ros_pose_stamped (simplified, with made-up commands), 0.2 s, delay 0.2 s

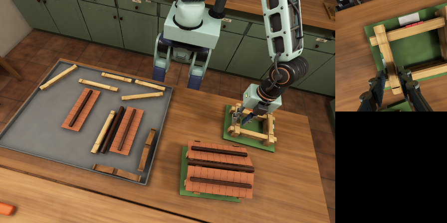R 463 314 87, 0 1 -100, 2 100 1, 28. Base. Camera 840 53 671, -49 -5 -87, -23 97 8
pose: {position: {x: 0.4631, y: 0.3136, z: 0.0870}, orientation: {x: 0.011, y: 1.000, z: 0.003, w: 0.002}}
gripper: {position: 0.0285}
base: {forward: 0.0000, left: 0.0000, turn_left: 0.000}

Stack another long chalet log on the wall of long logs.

pose: {position: {x: 0.4559, y: 0.2400, z: 0.1319}, orientation: {x: 0.083, y: 0.997, z: 0.001, w: 0.000}}
gripper: {position: 0.0280}
